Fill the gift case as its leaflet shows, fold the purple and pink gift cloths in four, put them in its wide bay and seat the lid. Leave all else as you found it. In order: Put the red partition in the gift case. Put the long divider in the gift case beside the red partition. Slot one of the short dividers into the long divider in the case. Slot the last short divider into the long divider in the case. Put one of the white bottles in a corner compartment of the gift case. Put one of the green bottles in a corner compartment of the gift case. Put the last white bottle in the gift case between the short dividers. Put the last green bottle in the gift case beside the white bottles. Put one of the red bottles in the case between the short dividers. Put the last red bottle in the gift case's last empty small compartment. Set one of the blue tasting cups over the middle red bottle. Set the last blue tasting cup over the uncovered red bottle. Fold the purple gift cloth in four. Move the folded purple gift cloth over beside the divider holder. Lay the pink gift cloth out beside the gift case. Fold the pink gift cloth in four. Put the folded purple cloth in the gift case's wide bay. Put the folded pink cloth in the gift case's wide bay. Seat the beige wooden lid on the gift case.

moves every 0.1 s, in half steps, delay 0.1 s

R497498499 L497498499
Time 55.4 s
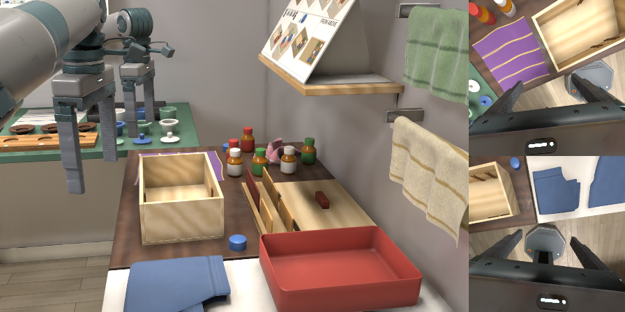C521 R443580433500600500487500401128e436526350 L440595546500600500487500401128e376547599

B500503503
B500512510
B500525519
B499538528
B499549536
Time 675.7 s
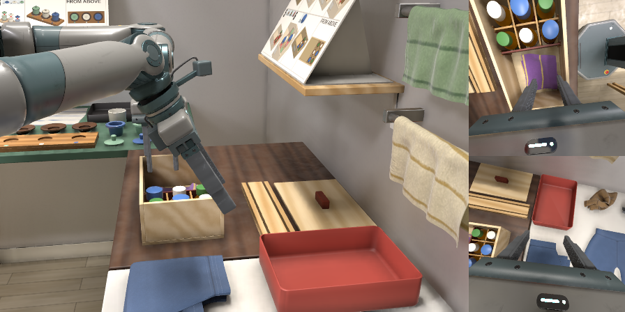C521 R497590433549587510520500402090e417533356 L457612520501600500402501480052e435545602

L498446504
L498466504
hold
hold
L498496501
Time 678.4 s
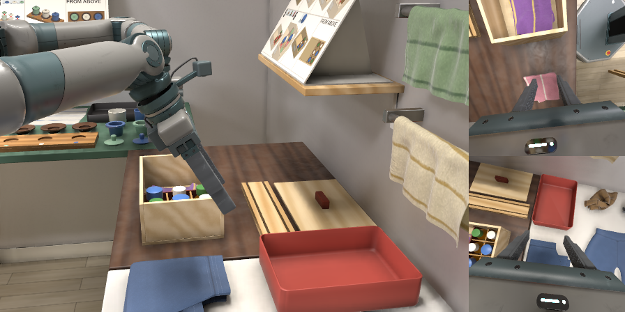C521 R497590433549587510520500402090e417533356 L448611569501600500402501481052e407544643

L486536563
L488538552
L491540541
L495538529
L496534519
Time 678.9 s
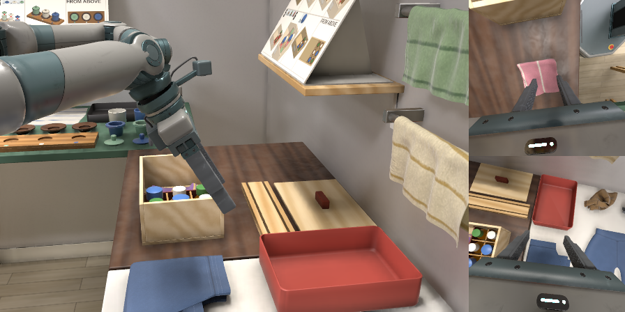C521 R497590433549587510520500402090e417533356 L446618581501600500402501481052e397548651

L497526514
L495520508
L496512505
hold
L498502501
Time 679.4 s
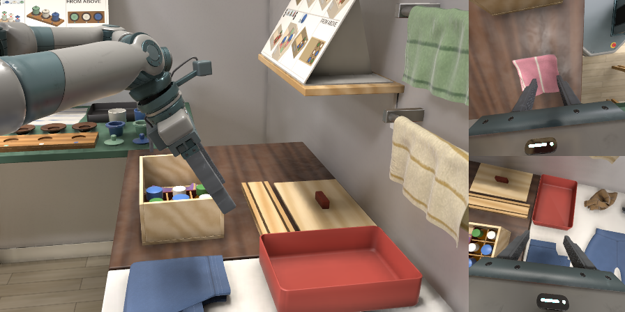C521 R497590433549587510520500402090e417533356 L446624584501600500402500481052e395551652

hold
hold
hold
L499502498
L499506498
L500514496
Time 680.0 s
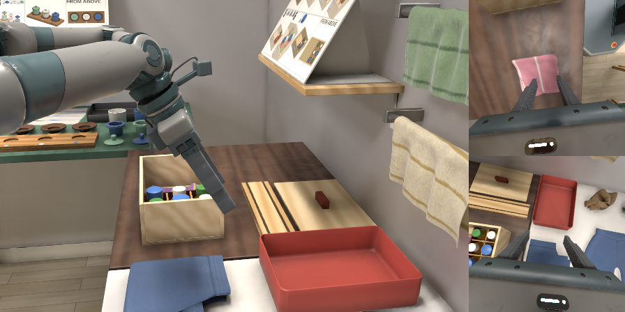C521 R497590433549587510520500402090e417533356 L446624584501600500402501481052e395551652

L498522494
L497526492
L497528492
L497522492
L497518495
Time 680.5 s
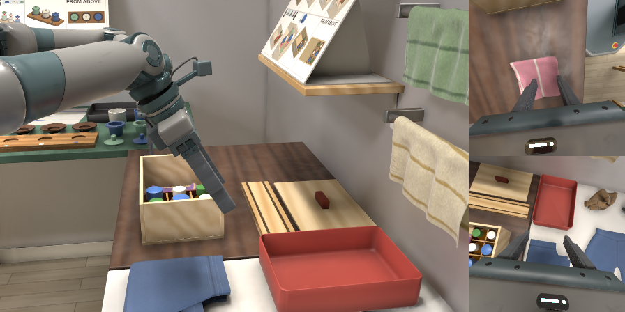C521 R497590433549587510520500402090e417533356 L446629583501600500402501481052e396554651

hold
hold
hold
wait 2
L498504501
L498516501
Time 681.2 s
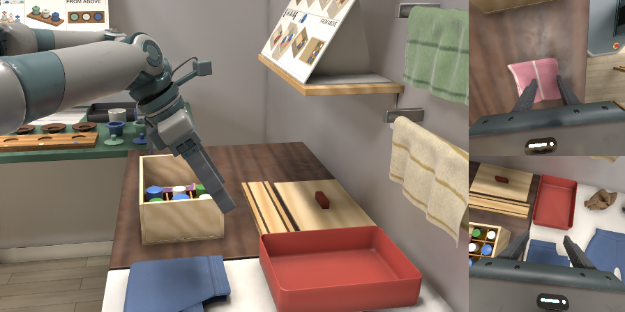C521 R497590433549587510520500402090e417533356 L446631582501600500402501481052e396555651

L498526501
L500532500
L500530500500500500497
L500524500500500500509
hold
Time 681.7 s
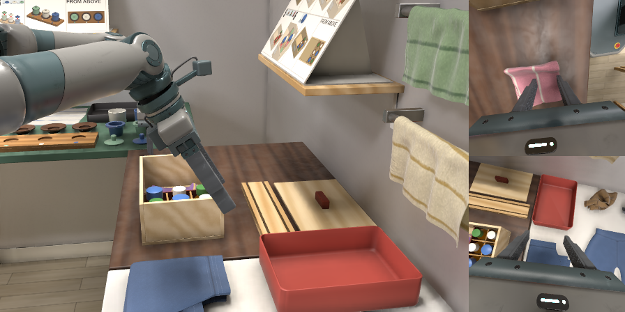C521 R497590433549587510520500402090e417533356 L446635582500600500402500481051e396557650

L498516501
L497512499
L497510499
L497508499
hold
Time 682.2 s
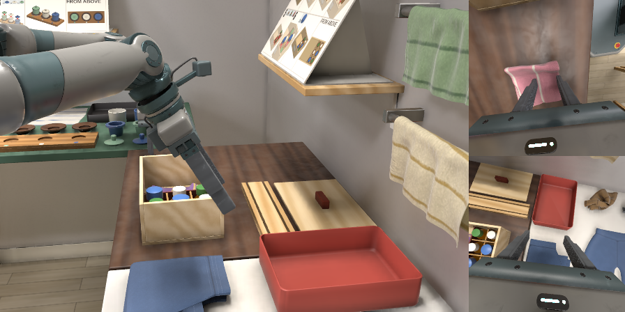C521 R497590433549587510520500402090e417533356 L446635582500600500402500481051e396557650

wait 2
L497506499500500500497
hold
L497508499
hold
L498508501500500500496
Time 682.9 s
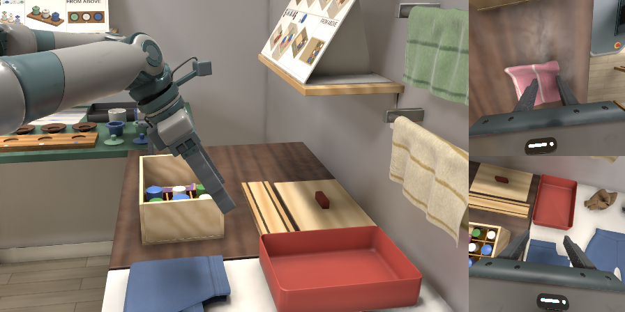C521 R497590433549587510520500402090e417533356 L446635582500600500402500481048e397557650

hold
L498506501
hold
L498508501500500500496
hold
hold
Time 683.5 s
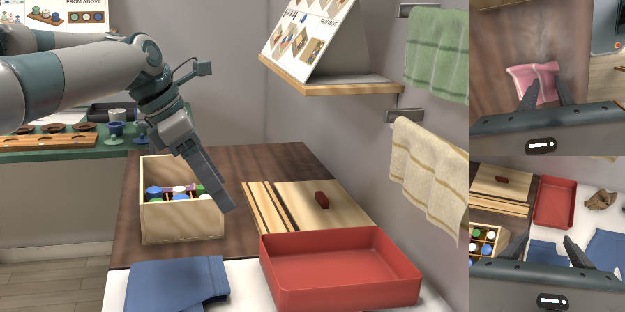C521 R497590433549587510520500402090e417533356 L446635582500600500402500481041e397557650

hold
L497508502500500500497
hold
L497508502500500500497
hold
L497506502500500500497
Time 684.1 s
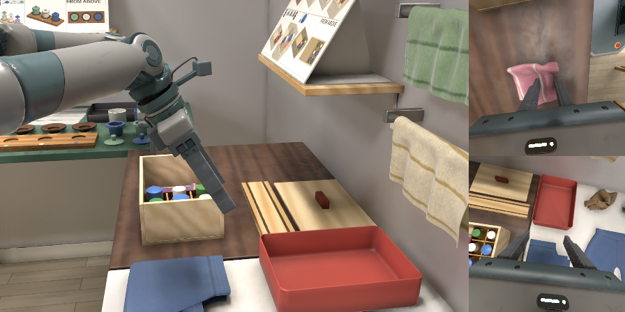C521 R497590433549587510520500402090e417533356 L446635582501600500402501481036e396557650

L497508502
L497508502500500500497
hold
hold
hold
L498508501500500500497
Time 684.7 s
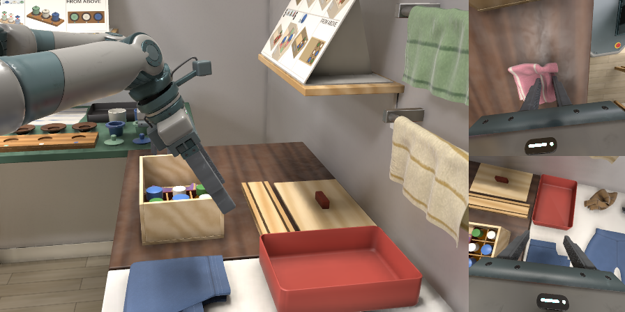C521 R497590433549587510520500402090e417533356 L446635582501600500402501481031e396557650

hold
L498508501500500500497
hold
L496508500500500500497
hold
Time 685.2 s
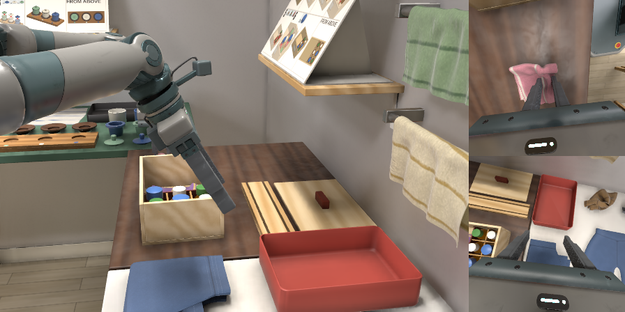C521 R497590433549587510520500402090e417533356 L446635582501600500402501481026e396557650

L496508500500500500497
hold
hold
hold
L497508502498498501497
hold
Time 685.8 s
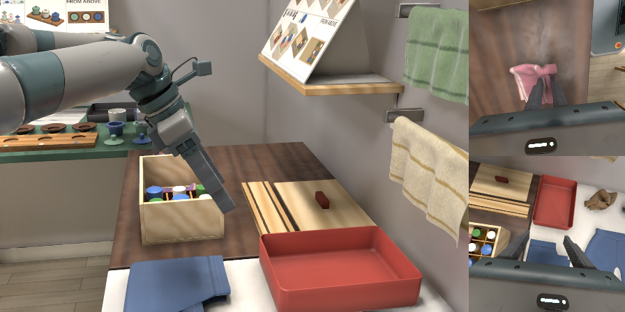C521 R497590433549587510520500402090e417533356 L446635582501600500402501481021e396557650

L498508501500500500497
L498508501501500502500
L497508502501500502497
hold
L497508502500500500497
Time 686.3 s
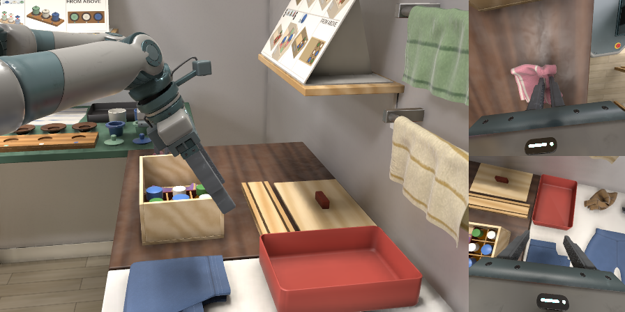C521 R497590433549587510520500402090e417533356 L446634582501600500402501480014e396557650

hold
hold
hold
L497510502500500500497
hold
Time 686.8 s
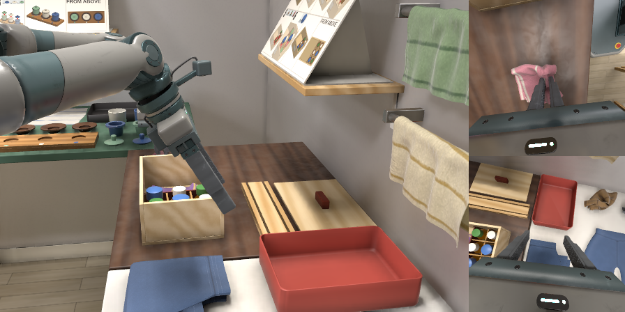C521 R497590433549587510520500402090e417533356 L446634582501600500402501480012e396557650

L496508500
hold
L497508502501500502497
L497510502
hold
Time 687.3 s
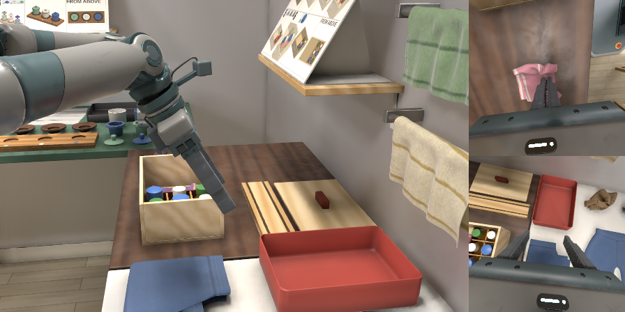C521 R497590433549587510520500402090e417533356 L446634582501600500402501480004e396557650

L496508500
hold
hold
L496510500498500501500
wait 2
L496508500
hold
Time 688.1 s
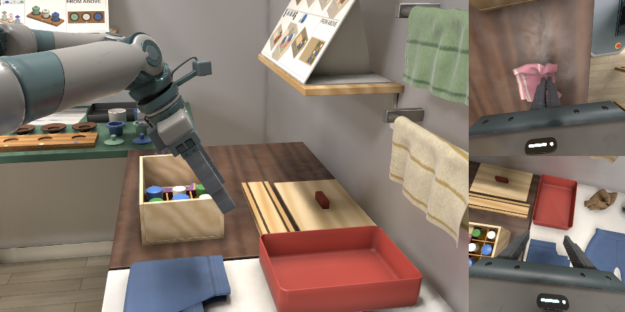C521 R497590433549587510520500402090e417533356 L446634582501600500402501480004e396557650

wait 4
L496510500
hold
hold
L496508500
hold
hold
hold
L496510500
hold
L496508500
hold
hold
L496510500
hold
L496508500
hold
hold
L496510500
hold
hold
L496508500
hold
hold
hold
L496510500
hold
hold
L496508500
hold
hold
L496510500
hold
L494508502
hold
hold
L496510500
hold
hold
hold
L496508500
hold
hold
L496510500
hold
hold
L497504502
L496506500
L496504500
L494500502
L496496500
L496492500
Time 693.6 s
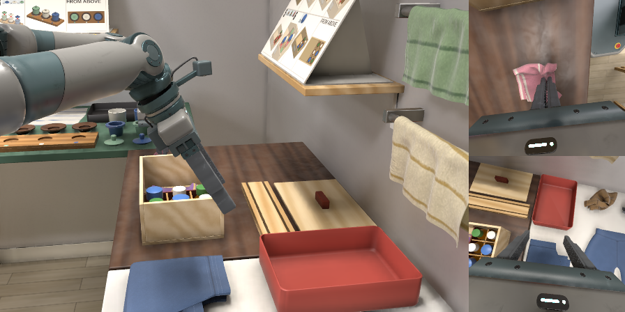C521 R497590433549587510520500402090e417533356 L446634582501600500402501480004e396558650

L497488502
L498486501
L498484501
L498484501
L498484501
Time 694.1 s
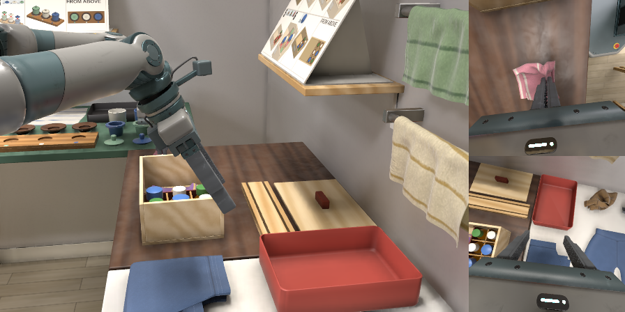C521 R497590433549587510520500402090e417533356 L446633582500600500402500480003e396557651

L498484501
L498484501
L497484499
L497486499
L497488499
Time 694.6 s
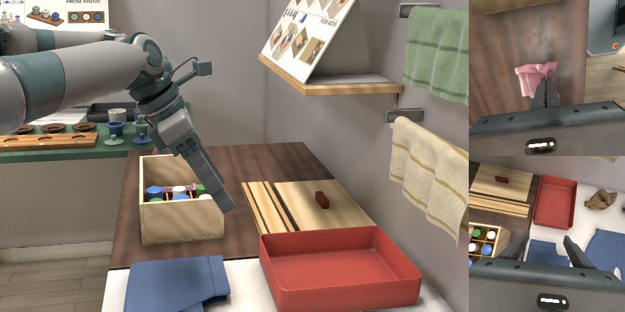C521 R497590433549587510520500402090e417533356 L446630582500600500402500480003e396555651

L498490501
L498492501
hold
hold
hold
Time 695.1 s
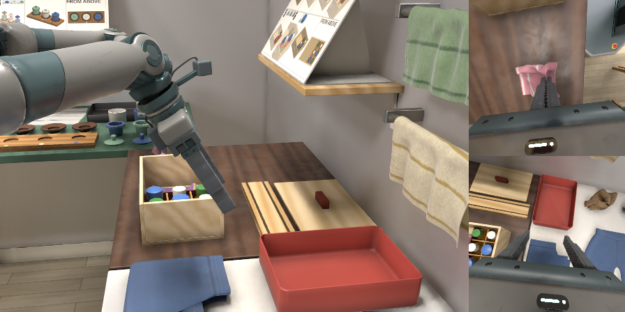C521 R497590433549587510520500402090e417533356 L446628582500600500402500480003e396554651

L500502500
L500506500
L500510500
L501512502
L501512502
L503512501
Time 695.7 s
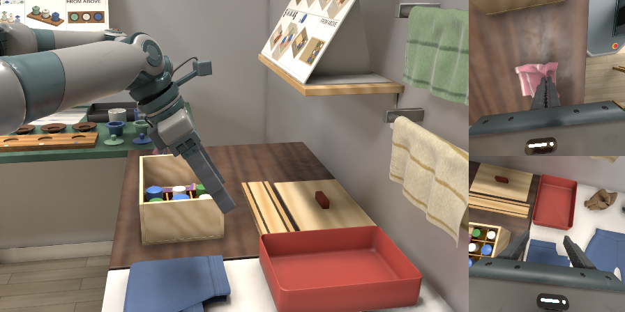C521 R497590433549587510520500402090e417533356 L446629582500600500402500480003e396555651

L503514501
L503514501
L501512502
L501510502
hold
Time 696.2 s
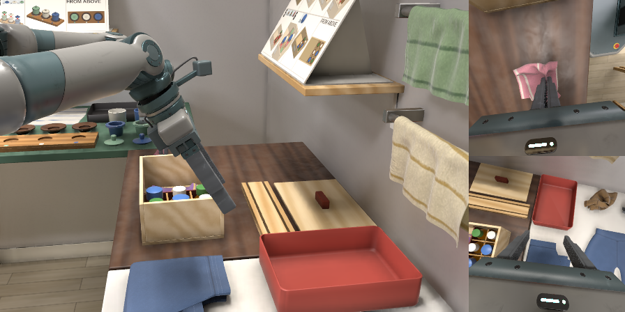C521 R497590433549587510520500402090e417533356 L447632582500600500402500480003e397557650

hold
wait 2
L497506499
L497508499
L497510499
hold
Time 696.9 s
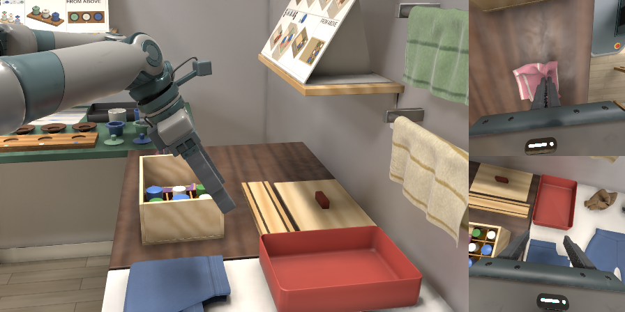C521 R497590433549587510520500402090e417533356 L447633582500600500402500480004e397557650

L498508501
L498506501
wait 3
L498506501500500500506
hold
hold
L497500499
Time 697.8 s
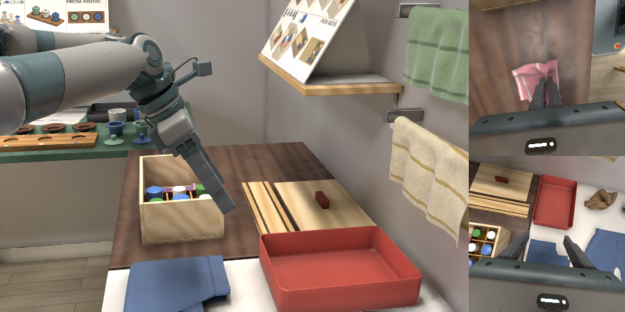C521 R497590433549587510520500402090e417533356 L447634582500600500402500480009e397558650

L496500500502500499504
L497502499
L497504499500500500504
L498504501
L498506501500500500503
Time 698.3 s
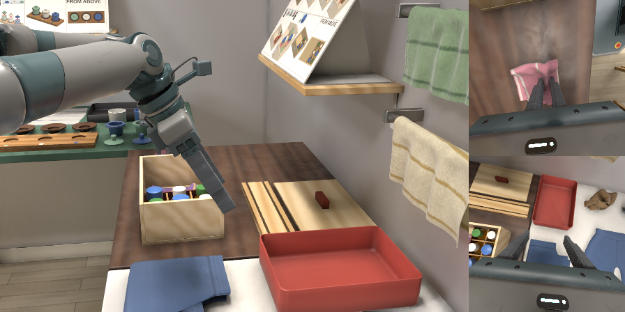C521 R497590433549587510520500402090e417533356 L447634582500600501402500480017e397558650

hold
L498506501500500500505
hold
L498506501500500500504
hold
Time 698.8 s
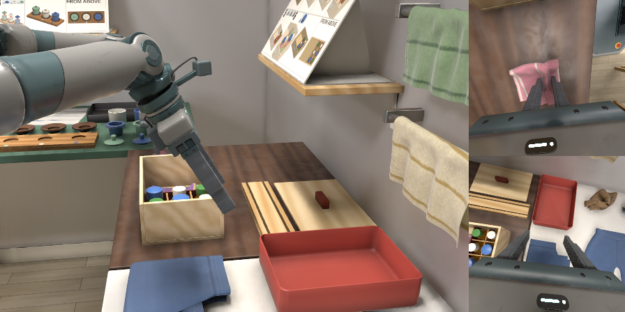C521 R497590433549587510520500402090e417533356 L447635582500600500402500480025e397558650

L496504500500500500504
hold
L496506500500500500504
hold
L497506502500500500504
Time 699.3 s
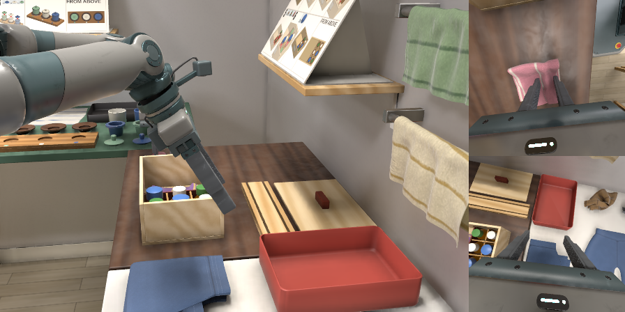C521 R497590433549587510520500402090e417533356 L447634582501600500402501480036e397558650

hold
L497504502500500500504
hold
L496506500500500500505
hold
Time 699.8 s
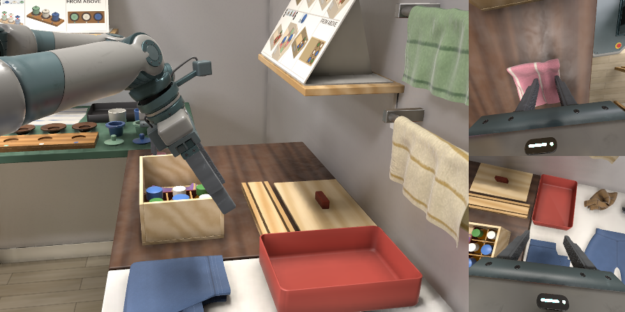C521 R497590433549587510520500402090e417533356 L447634582501600500402501480043e397558650

L496506500500500500504
hold
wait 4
L498496501
L497490502
L497482502
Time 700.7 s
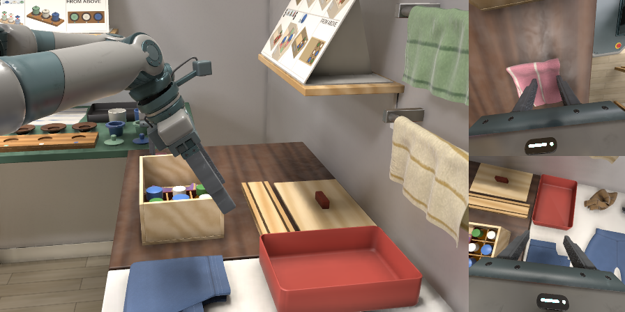C521 R497590433549587510520500402090e417533356 L447634582501600500402501480051e397558650

L497474502498500501497
L496472500
L493474500500500500496
L486482500
L477490498502500499497
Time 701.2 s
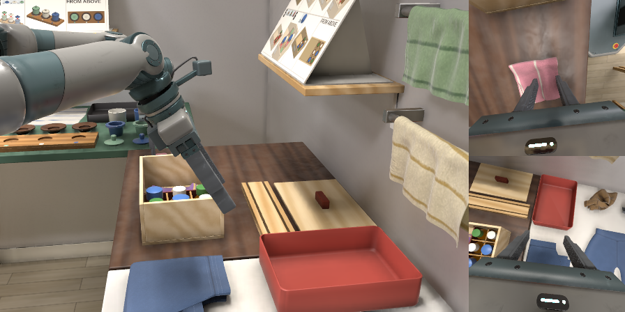C521 R497590433549587510520500402090e417533356 L447630582500600500402500480048e396556650

L472498496501500497500
L470502498
L473504498
L480506498
L486510497
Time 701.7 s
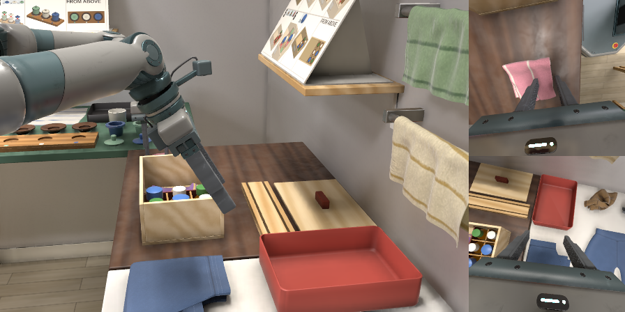C521 R497590433549587510520500402090e417533356 L442630582502600501402502480045e394556652

L492512498
hold
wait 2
L498500501
hold
hold
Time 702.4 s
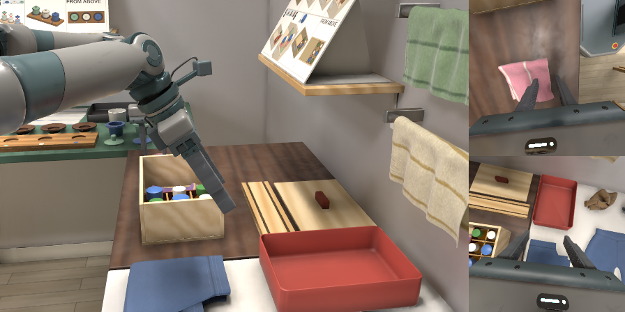C521 R497590433549587510520500402090e417533356 L441632581501600500402502480045e394557652

L501502502501500497500
L507506503
L508512502
L506516501
L503520501
L500520500
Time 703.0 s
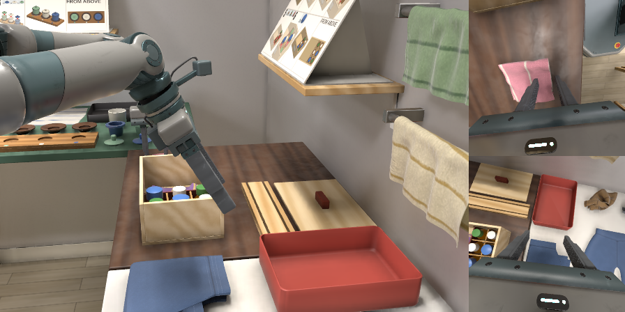C521 R497590433549587510520500402090e417533356 L442633581502600501402503480045e394558652

L498518501
hold
L498510501
L498508501
L498506501
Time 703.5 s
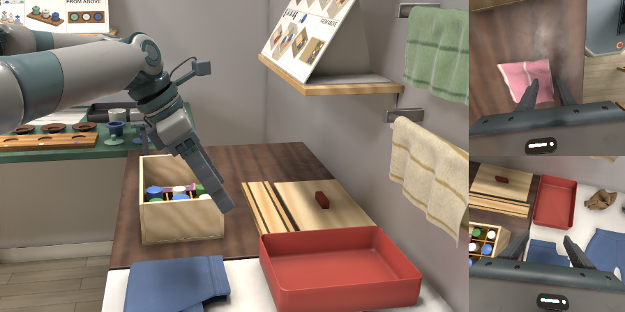C521 R497590433549587510520500402090e417533356 L442635581503600501402504480044e394559652

hold
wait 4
L497504502
L497506502500500500500
L497506502499500498500
hold
